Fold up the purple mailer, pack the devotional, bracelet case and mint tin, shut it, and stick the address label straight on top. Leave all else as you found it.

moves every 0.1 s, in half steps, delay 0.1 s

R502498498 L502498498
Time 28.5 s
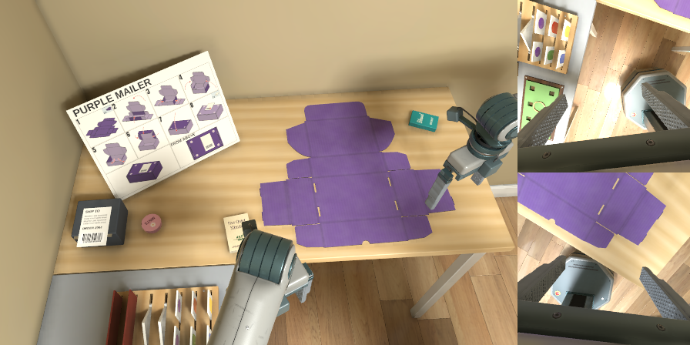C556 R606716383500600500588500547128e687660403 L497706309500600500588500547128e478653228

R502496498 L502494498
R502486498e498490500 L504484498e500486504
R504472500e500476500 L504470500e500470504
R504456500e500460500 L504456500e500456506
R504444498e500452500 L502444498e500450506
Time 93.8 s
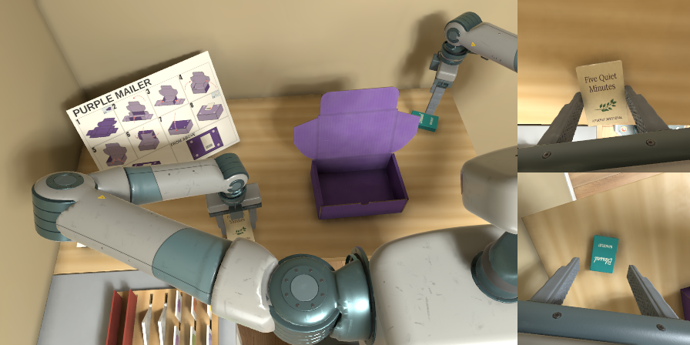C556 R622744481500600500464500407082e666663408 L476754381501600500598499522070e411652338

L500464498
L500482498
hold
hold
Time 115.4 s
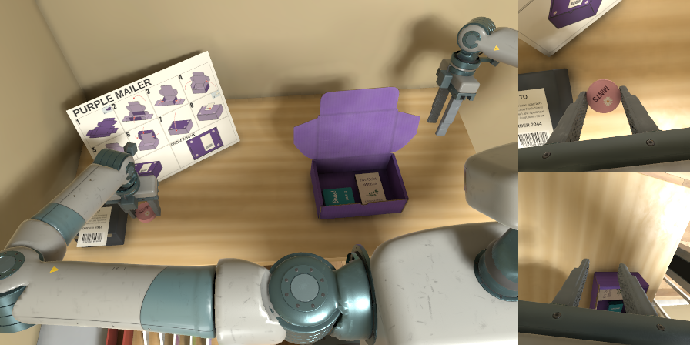C556 R613729443489596475509476403049e682659401 L414750388499599512600500509055e403651302

L619440530
L637464533
Re496504502 L647486537e512488599
L649496538e520486613
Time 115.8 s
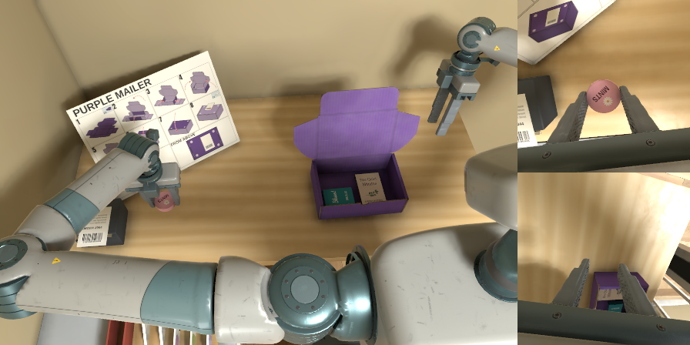C556 R613729443489596475509476403049e682659401 L435741394498599512600500509055e404649313

L649498538e527488623
L649498536e535492627
L651496536e543496630
L651496536e555500636
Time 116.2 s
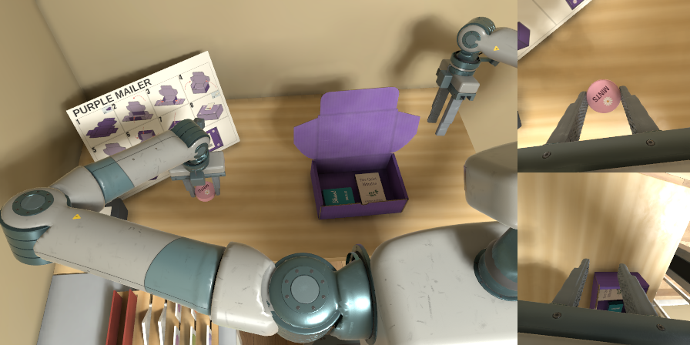C556 R613729443489596475509476403049e682659401 L461741401498599512600500510055e410647335

L649496536e569500639
L649498536e575500635
L649498536e587500633
L649498538
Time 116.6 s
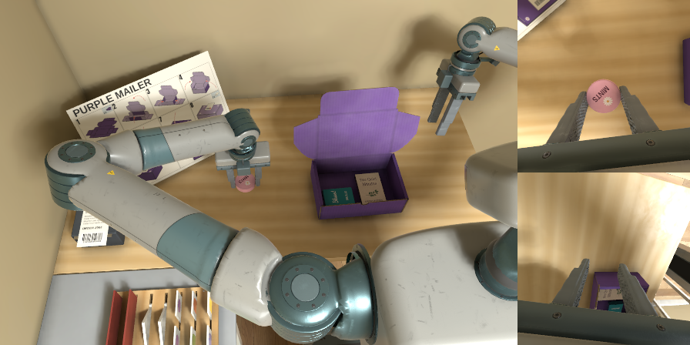C556 R613729443489596475509476403049e682659401 L488741408498599512600500510055e423647360

L649496538
L649498536
L649498536e620508607
L649498536e625506597
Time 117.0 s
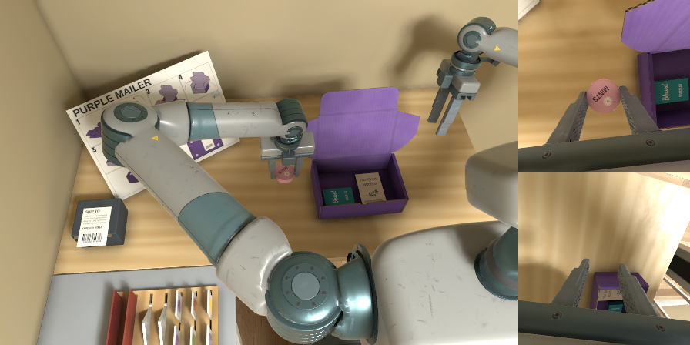C556 R613729443489596475509476403049e682659401 L514741415499599511600500509055e442649381

L647498537e629506587
L639502533
L607528524
L570554515
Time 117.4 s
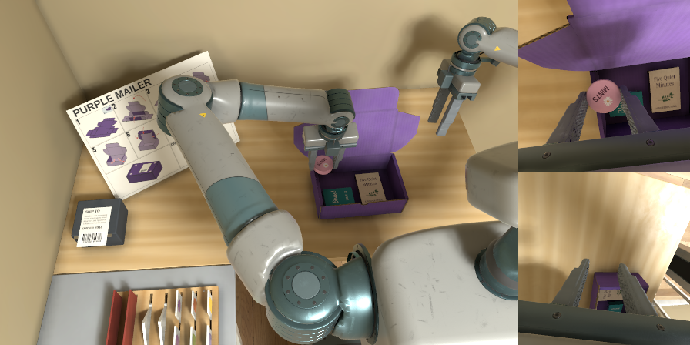C556 R613729443489596475509476403049e682659401 L540742422498599511600501509055e465651395

L532572507
L508576502
L498576500e514548501
L496574498
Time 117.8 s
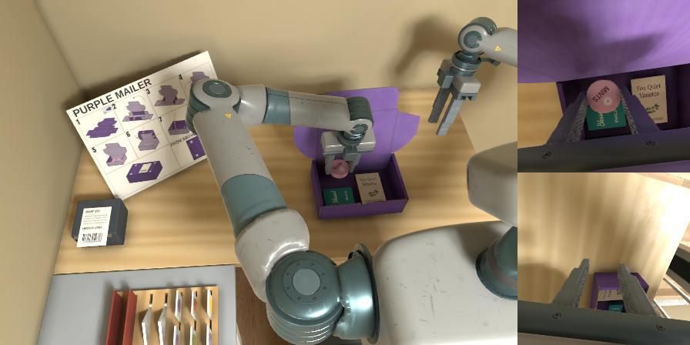C556 R613729443489596475509476403049e682659401 L547755423499599511600500510055e470660396

L498558498
L498542498
L498522498
L498510498502500500512
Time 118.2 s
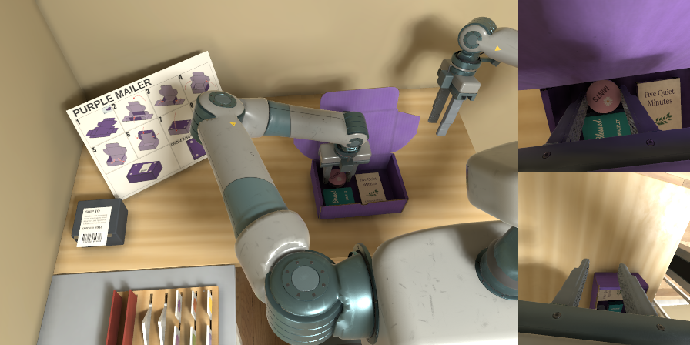C556 R613729443489596475509476403049e682659401 L547765423499599512600500509055e471666396

hold
L500500496
L500500498
hold
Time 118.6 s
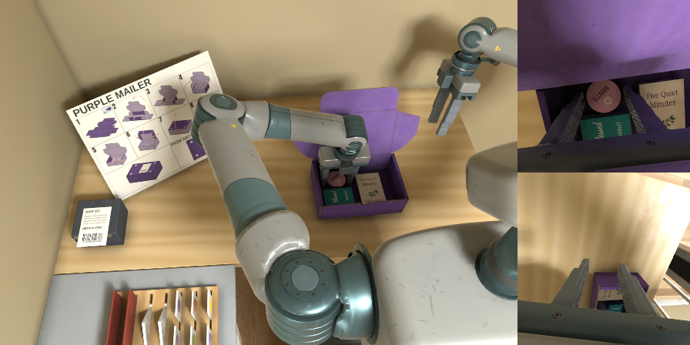C556 R613729443489596475509476403049e682659401 L546766423499599512600500509067e471666396

hold
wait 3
L496498498
hold
L496498498
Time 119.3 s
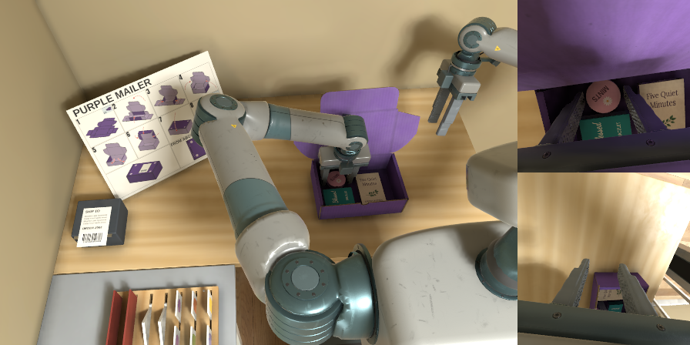C556 R613729443488596475509476403049e682659401 L546766423499599512600500509067e471666396

hold
hold
L498452498
L498408498e488442504
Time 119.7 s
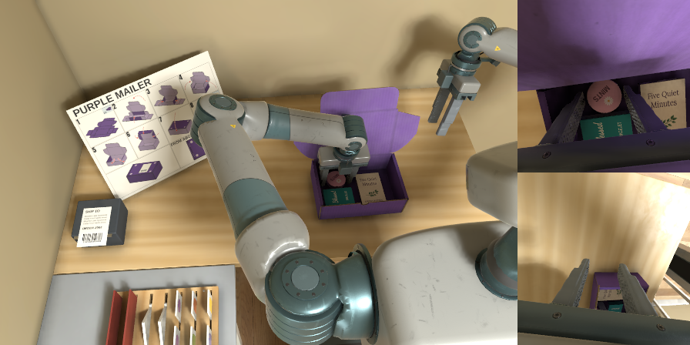C556 R613729443489596475509476403049e682659401 L546766423499599512600500509067e471666396

L498372498e484416503
L492376494498506500500
L455408484498534494500
L411446473499566486495e376460435
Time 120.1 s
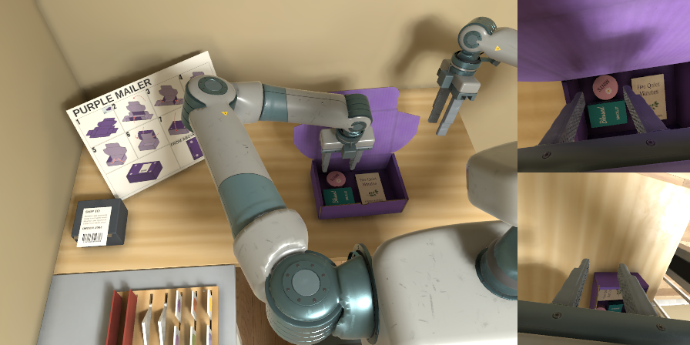C556 R613729443488596475509476403049e682659401 L544743423501599512600499503067e465651395

L381474466499582482500e349472410
Re494500504 L379482464499584480495e359480403
L389482474499582482500
L400480486499578484500
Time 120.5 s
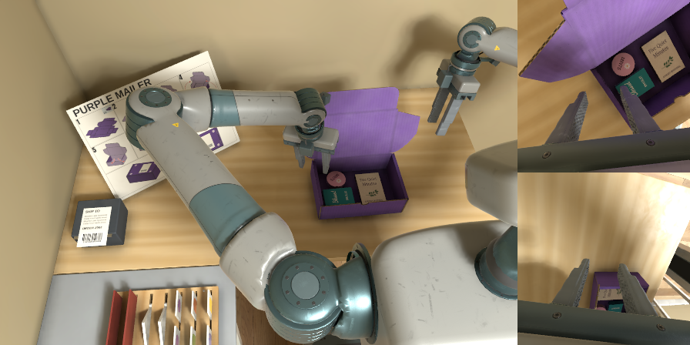C556 R613729443489596475509476403049e682659401 L523739417518598507588488454057e439647377

L406476501499576486497
L411474515499574486500
Re494500504 L415470525499574486500e467534463
L425470539499576484497e489560484
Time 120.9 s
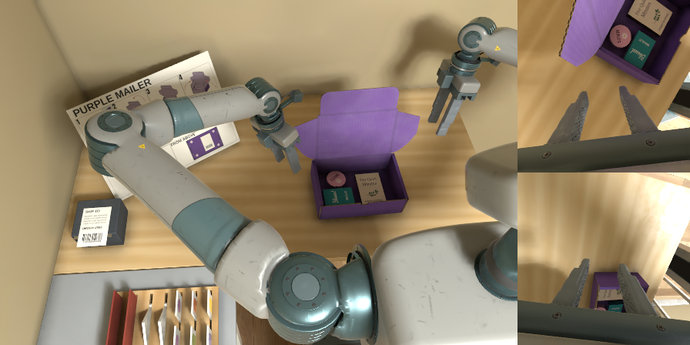C556 R613729443489596475509476403049e682659401 L507735420527596496557480420054e428649366

L452474564499582484500e529580527
L479478577499582484500e562570560
L502488558500558488500
L507494528
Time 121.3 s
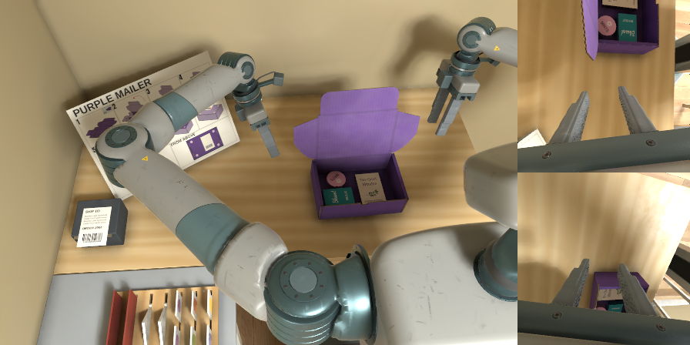C556 R613729443489596475509476403049e682659401 L500731431532593480513475404051e434660372

L504498504502508500500
hold
hold
hold
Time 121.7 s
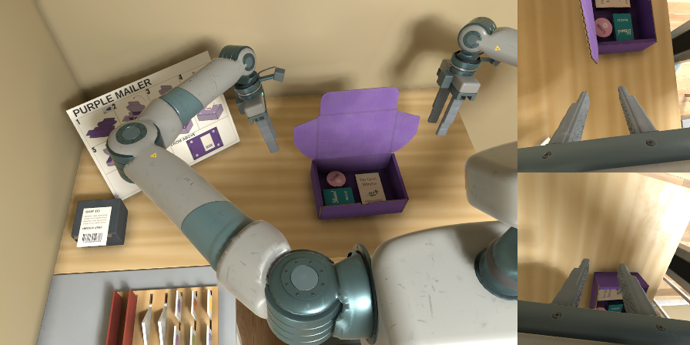C556 R613729443489596475509476403049e682659401 L501731432532593480509476403051e435661373

hold
L502498500
hold
L502496498
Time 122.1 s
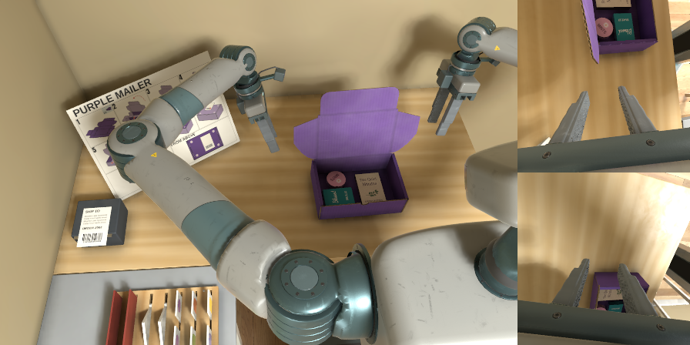C556 R613729443489596475509476403049e682659401 L501731432531593480509476403051e435661373

hold
L502498500
hold
hold
hold
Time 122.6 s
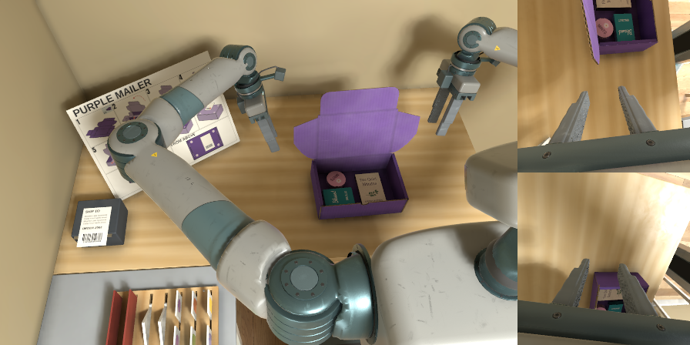C556 R613729443489596475509476403049e682659401 L501731432531593480509476403051e435661373

R466498495 L534498499
R432498491500500500496 L568498503500500500495
R420498489 L582498505
R434500492500500500480 L566498506500500500478
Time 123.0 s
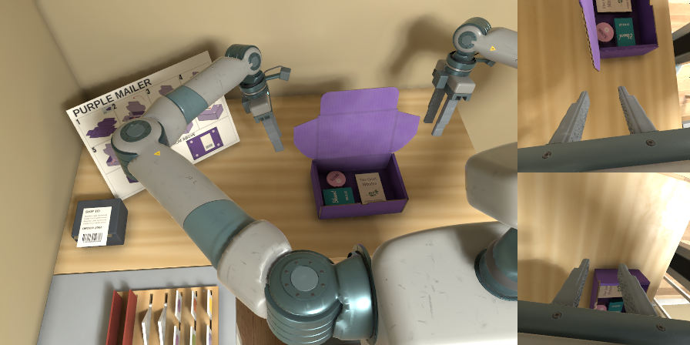C556 R606729442489596475509476403045e677659404 L508731433531593480509476403045e440661377

R458498494 L542498502
R478498495500500500475 L522496499500500500475
L508498496
hold
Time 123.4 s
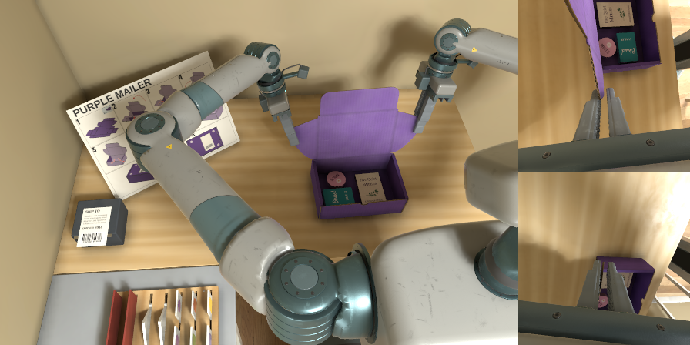C556 R599729442489596475509475403002e673659406 L515731434531593479509476403003e442662380

hold
R498498496500502500500 L504498496502498500500
R498496488502516498500 L504496490502484504500
R499494480504532494500 L507494480502468508500e481486485
R495490470506556488500 L513490470506446512500
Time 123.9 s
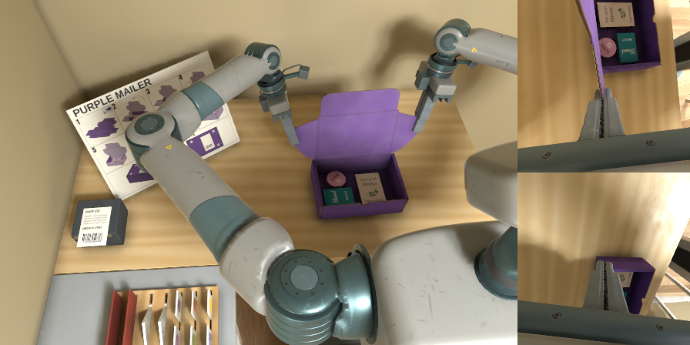C556 R599729441489596476503476403002e675659405 L515731433531593482515476404002e440661378

R491490462509574486500 L517490463505428516500
R483490463513584484500 L525490465507418516500
R479492467513586486500 L529492469509414516500
R473494475515586487500 L535494477509414514500
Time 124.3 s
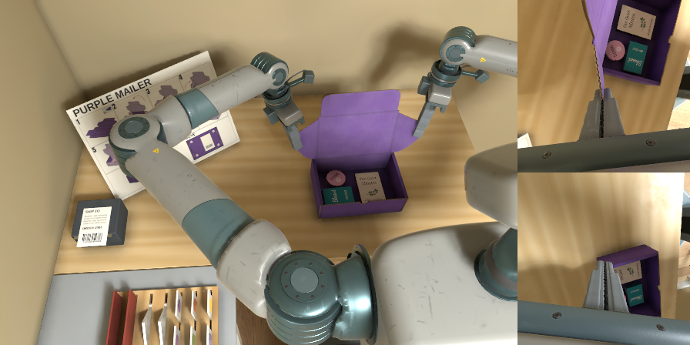C556 R598728435489599487459484410002e679657403 L518729427526597499557484419002e435657374

R467496481514586489500e484486509 L539496485511414514500e525506523
R462498487514588491500e473488515 L542498494512412512500e541542532
R458502494516592493500e461492519 L546502502514408511500e556556542
R454504500520594495500 L550506510518406509500e574550553
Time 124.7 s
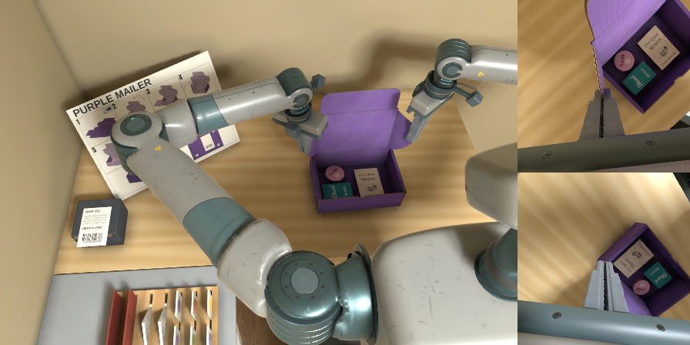C556 R592727432493600500418495444002e676655405 L524729425513598516592495460002e440662378

R454512502530590501500 L547512516528410505500e576544551
R460518503540578505500 L541520516540422501500
R472526503548556508500 L530528513548442500500
R482530505554536510500 L520532513552464500500
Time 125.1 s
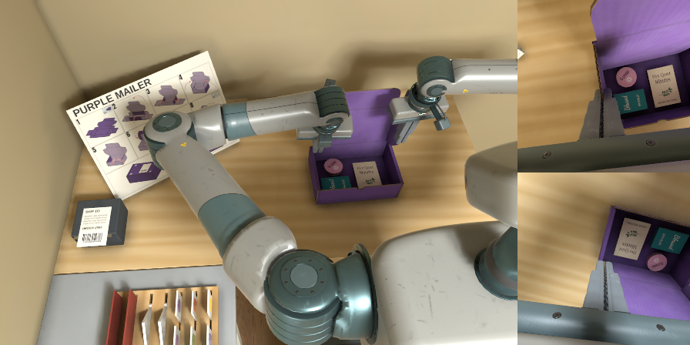C556 R585730433499598521400500493002e669657408 L532732428496593537599500512002e453670385

R490534508554518508500 L510534512554482502500
R494534508552508508500 L504534510552494504500
R498532506548500504500 L498532510548500506500e510552488
R502530504544494502500 L496530508542506508500
